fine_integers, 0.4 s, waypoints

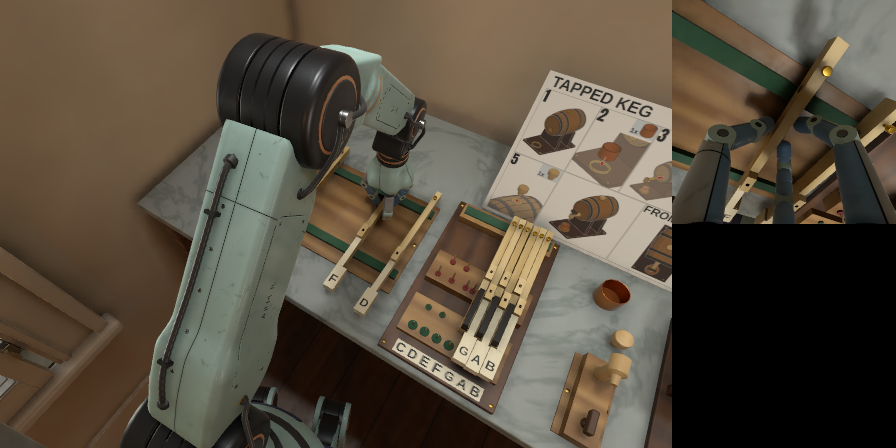R 476 -167 21, -1 0 -100, -39 -92 0, 26, tips 0 -21 147, 18 11 147, -18 11 147. Base. Camera -52 -169 743, 54 12 -84, 17 -98 -2
47599,-16723,2141,-30770,6200,104,2640,0,-2140,14678,1813,1059,14660,-1830,1070,14688,0,0,0

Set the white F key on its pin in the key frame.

47596,-16722,2151,-30771,6199,91,1552,0,-1640,14678,1413,759,14660,-1330,770,14688,-19,4,1
